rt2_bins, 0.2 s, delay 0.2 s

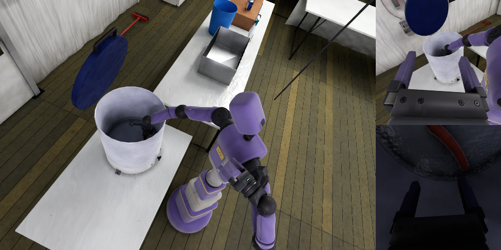R 336 -398 299, 3 -2 -100, -45 -90 0, 60. L 196 101 860, 28 -96 -7, -91 -24 -34, 68. Camera 568 276 1552, -35 -44 -82, -91 38 18

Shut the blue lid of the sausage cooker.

0 128 128 128 128 128 128 30 128 128 128 128 128 128 0
